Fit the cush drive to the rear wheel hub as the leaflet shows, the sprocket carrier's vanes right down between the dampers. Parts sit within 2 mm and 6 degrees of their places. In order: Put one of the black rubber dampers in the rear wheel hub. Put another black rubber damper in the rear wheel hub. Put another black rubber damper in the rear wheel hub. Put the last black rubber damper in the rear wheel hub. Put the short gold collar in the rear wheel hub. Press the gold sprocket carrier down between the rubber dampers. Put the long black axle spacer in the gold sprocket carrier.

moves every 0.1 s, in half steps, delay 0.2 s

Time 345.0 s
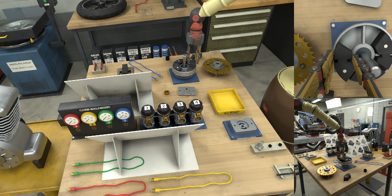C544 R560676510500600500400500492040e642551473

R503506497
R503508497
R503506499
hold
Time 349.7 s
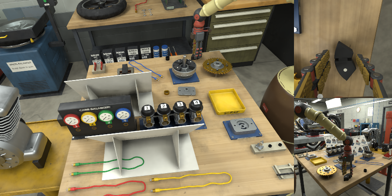C544 R576694558500600500478500598058e642567500

hold
R501496498500500500460
R503496499500500500460
R503496497500500500460
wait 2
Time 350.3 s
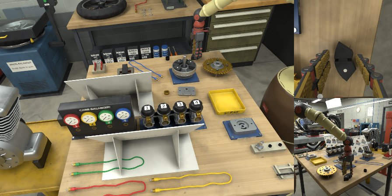C544 R576694558500600500478500598058e642567500

R501496498500500500460
R501496498500500500460
R503496499499500502490
R503496499499500502490
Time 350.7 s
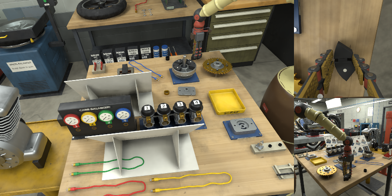C544 R576694558501600500478500598040e642567500

R503496499500500500490
hold
hold
hold
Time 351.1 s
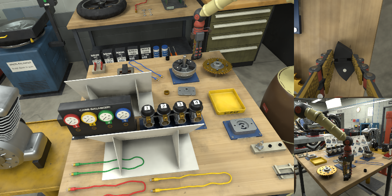C544 R576694558500600500478501598040e642567500

hold
R501474498
R501448496
R501416496
R503396497
